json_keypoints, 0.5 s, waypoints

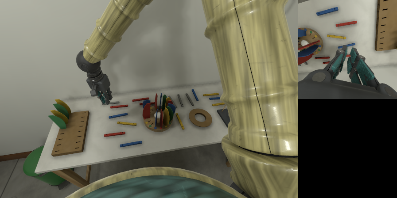R 653 64 219, 6 -8 -100, 53 85 -3, 12. Base. Camera 127 -21 729, 66 -18 -73, -26 -97 0
{"arm": {"points": [645.1, 73.3, 338.0, 644.2, 50.6, 219.1, 661.2, 77.7, 218.1]}, "base": [0.0, 0.0, 0.000]}

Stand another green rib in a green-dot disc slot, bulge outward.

{"arm": {"points": [646.1, 171.1, 337.9, 660.6, 153.3, 219.0, 653.8, 184.5, 217.8]}, "base": [0.0, 0.0, -0.001]}
